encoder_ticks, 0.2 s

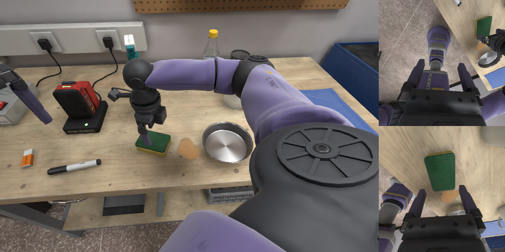R joints 68 58 -71 102 77 -90 17, 358 -229 83, 0 0 -100, 42 -91 1, 68. L joints 124 12 -92 85 119 -97 74, 327 -18 301, 0 0 -100, 0 -100 0, 68. Torso joints 439. Camera 83 -61 459, 42 -50 -76, -76 -65 0
2823,2711,1242,3207,2919,1020,2236,68,3453,2186,999,3012,3407,946,2889,68,439

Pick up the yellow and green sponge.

2798,2685,1229,3164,2892,1055,2222,68,3453,2186,999,3011,3407,946,2888,68,439
